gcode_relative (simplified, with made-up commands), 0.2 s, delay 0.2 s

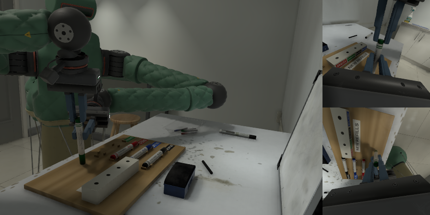R 741 -73 157, -22 10 -97, -47 -88 2, 14. L 724 -65 103, 87 -43 -24, -44 -90 0, 15. Base. Camera 1359 -172 320, -86 46 -22, 46 89 5

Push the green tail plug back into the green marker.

T1 G91 G1 X-0.1 Y0.2 Z-0.3 A0.0 B0.0 C0.0 S4.6
T2 G91 G1 X-0.5 Y0.2 Z0.4 A0.0 B0.0 C0.0 S25.4
